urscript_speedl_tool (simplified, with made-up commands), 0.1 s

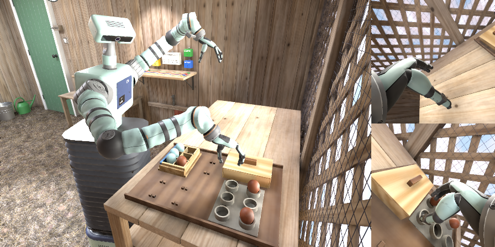R 150 449 633, 11 99 -4, 95 -12 -30, 51, tips 12 8 104, 17 72 105, 3 71 105. L 115 163 1076, 0 100 1, -99 0 14, 81, tips 13 10 103, 18 -89 104, 3 -90 105. Base. Camera 550, -1 42 91, 100 2 0

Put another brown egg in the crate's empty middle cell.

right: speedl(in_tool([-0.088, 0.219, 0.030, -0.06, -0.19, 0.58]), a=5)
right: rq_move(93)
right: set_thumb([0.000, 0.000, 0.000])
right: set_index([0.000, 0.000, 0.000])
right: set_middle([0.000, 0.000, 0.000])
left: speedl(in_tool([0.000, 0.000, 0.000, 0.00, 0.00, 0.00]), a=5)
left: rq_move(0)
left: set_thumb([0.000, 0.000, 0.000])
left: set_index([0.000, 0.000, 0.000])
left: set_middle([0.000, 0.000, 0.000])
set_base([0.000, 0.000, 0.00])
